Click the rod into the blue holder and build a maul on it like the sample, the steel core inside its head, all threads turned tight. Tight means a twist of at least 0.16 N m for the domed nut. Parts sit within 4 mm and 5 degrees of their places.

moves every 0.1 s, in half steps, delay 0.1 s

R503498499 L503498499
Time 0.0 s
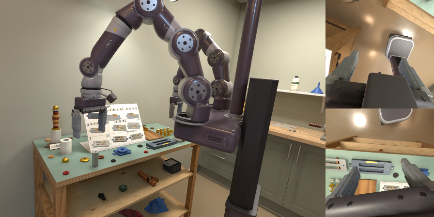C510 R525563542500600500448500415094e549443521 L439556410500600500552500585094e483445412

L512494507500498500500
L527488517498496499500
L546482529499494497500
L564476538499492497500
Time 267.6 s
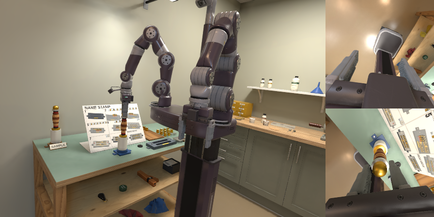C510 R446564525500600500459500591042e479445523 L533555409500600501418500557094e557443444

R502498501500388500500
R502500501500388500500
R501500498500388500500
R501500498498388499500
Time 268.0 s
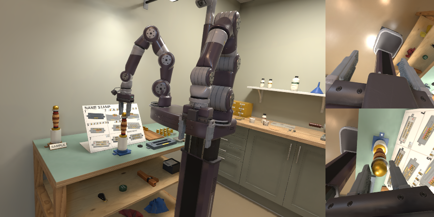C510 R446564525500600500405500532042e479445523 L533555409500600501418500557094e557443444

R500498500498388499500
R502498501500388500500
R502498501500388500500
R502500501500388500500
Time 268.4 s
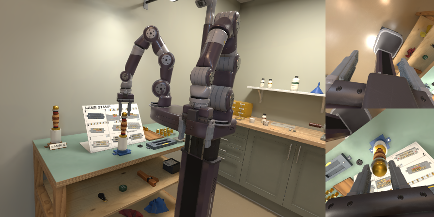C510 R446564525500600500412500453042e479445523 L533555409500600501418500557094e557443444

R500500500500388500500
R500498500500386500500
R500498500498388499500
R502500501498388499500
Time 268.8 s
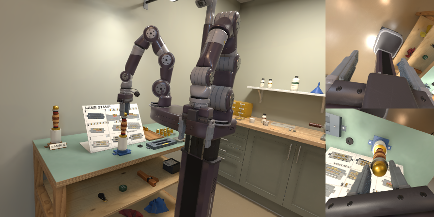C510 R446564525500600500475500403042e479445523 L533555409500600501418500557094e557443444

R502500501500388500500
R500498500500388500500
R501498498500388500500
R500498500500388500500
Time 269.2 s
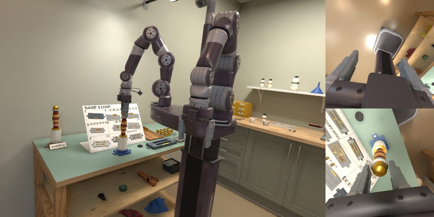C510 R446564525500600500554500416042e479445523 L533555409500600501418500557094e557443444

R502500501500388500500
R502500501500390500500
R502500501500388500500
R500498500499388502500
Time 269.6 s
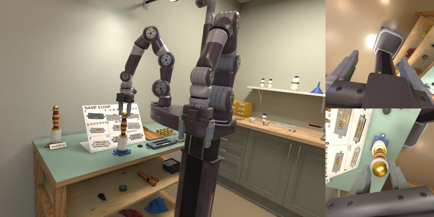C510 R446564525500600500598500482042e479445523 L533555409500600501418500557094e557443444

R500498500499388502500
R500498500500388500500
R500498500500388500500
R501500498500388500500
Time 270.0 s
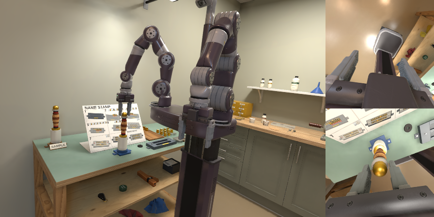C510 R446564525500600500580500560042e479445523 L533555409500600501418500557094e557443444

R503500499500396500500
R502500501500434500500
R502498501500474500500
R500498500
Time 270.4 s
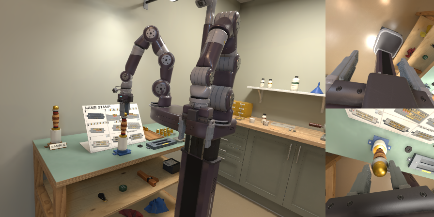C510 R446564525500600500532500595041e479445523 L533555409500600501418500557094e557443444

R500498500500502500460
R500500500500502500460
R502500501500500500460
hold
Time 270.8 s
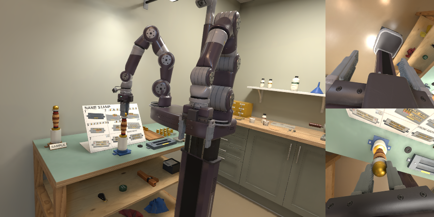C510 R446564525500600500532500595031e479445523 L533555409500600501418500557094e557443444

R501500498500508500500
R500500500500546500500
R500500500500588500500
R501500498500608500500
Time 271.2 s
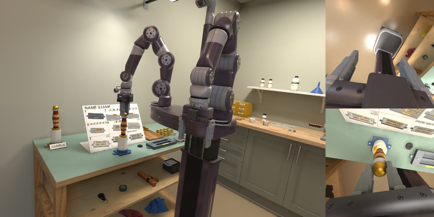C510 R446564525500600500552500585031e479445523 L533555409500600501418500557094e557443444

R501500498500610500500
R500500500500612500500
R500500500500612500500
R501500498500612500500
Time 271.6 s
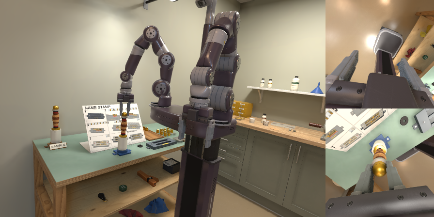C510 R446564525500600500598500520031e479445523 L533555409500600501418500557094e557443444

R500500500500612500500
R500500500500612500500
R501500498503612499500
R500500500501610498500
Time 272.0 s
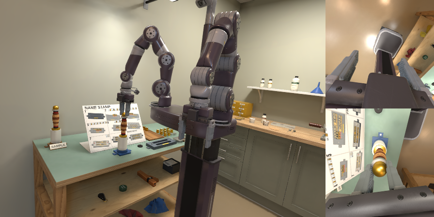C510 R446564525500600500581500442031e479445523 L533555409500600501418500557094e557443444

R500500500500612500500
R500500500500614500500
R500500500500612500500
R500500500502612501500
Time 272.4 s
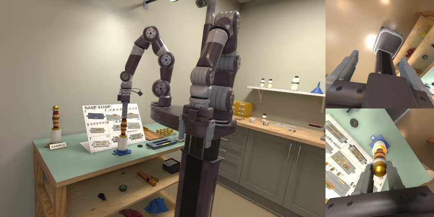C510 R446564525500600500512500401031e478445523 L533555409500600501418500557094e557443444

R500500500502610501500
R500500500500612500500
R500500500500612500500
R500500500501612498500
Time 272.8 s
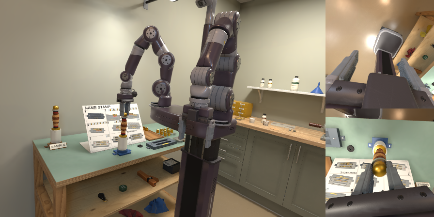C510 R446564525500600500436500423031e479445523 L533555409500600501418500557094e557443444

R500500500501612498500
R500500500503612499500
R500500500503612499500
R500500500500612500500
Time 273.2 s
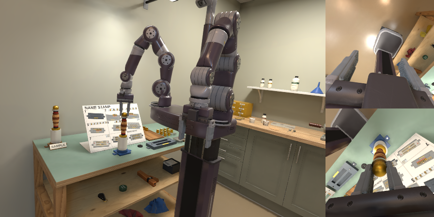C510 R446564525500600500400500494031e478445523 L533555409500600501418500557094e557443444

R500500500500612500500
R500500500500612500500
R500500500500612500500
R500500500500614500500
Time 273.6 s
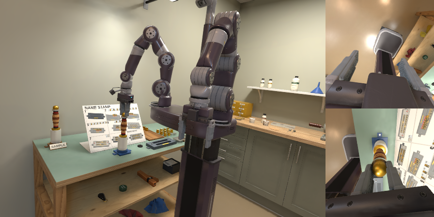C510 R446564525500600500428500569031e478445523 L533555409500600501418500557094e557443444

R502500501500606500500
R502500501500568500500
hold
hold
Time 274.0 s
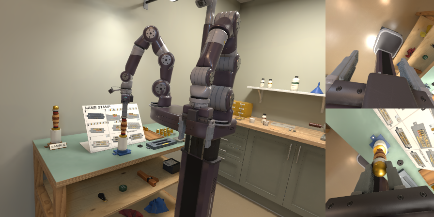C510 R446564525500600500480500598031e479445523 L533555409500600501418500557094e557443444

hold
R500500500501500498511
hold
R500500500500500500500
hold
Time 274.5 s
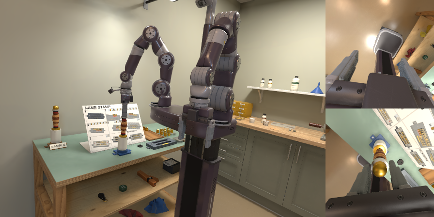C510 R446564525500600500480500598042e478445523 L533555409500600501418500557094e557443444

R503498499500478500500
R503498499500438500500
R500498500500408500500
R500498500500398500500
